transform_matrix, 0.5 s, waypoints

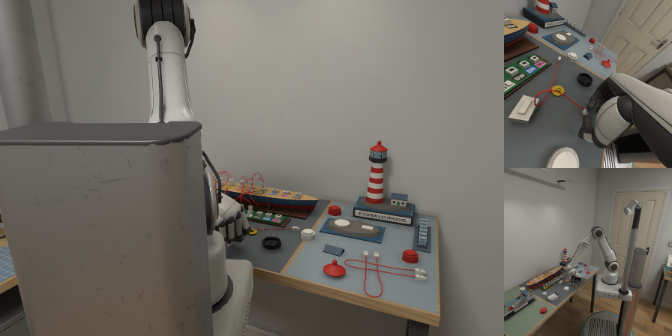R 450 -4 16, 14 -4 -99, -32 -95 0, 4, tips 24 48 154, 25 86 156, 9 61 104, -14 57 92, -30 55 84. Base. Camera -491 -192 534, 95 11 -29, 11 -99 -2
matrix: 0.937 -0.318 0.142 0.450 -0.315 -0.948 -0.045 -0.004 0.148 -0.003 -0.989 0.016; gripper: 0.004; thumb: 0.024 0.048 0.154; index: 0.025 0.086 0.156; middle: 0.009 0.061 0.104; ring: -0.014 0.057 0.092; little: -0.030 0.055 0.084
base: 0.000 0.000 0.000

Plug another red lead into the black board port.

matrix: 0.878 -0.423 0.223 0.463 -0.415 -0.906 -0.081 -0.025 0.237 -0.022 -0.971 0.071; gripper: 0.003; thumb: 0.024 0.047 0.154; index: 0.025 0.085 0.157; middle: 0.009 0.061 0.106; ring: -0.014 0.057 0.094; little: -0.029 0.055 0.084
